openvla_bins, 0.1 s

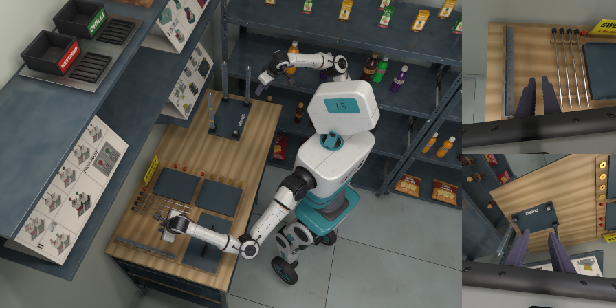R 144 -303 1745, -23 31 92, -72 58 -38, 40. L -314 335 1691, -44 22 87, 24 -91 34, 14. Base. Camera 1727, -1 -55 -83

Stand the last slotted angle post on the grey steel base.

128 128 128 128 128 128 79 118 144 129 120 125 134 28 128 128 128
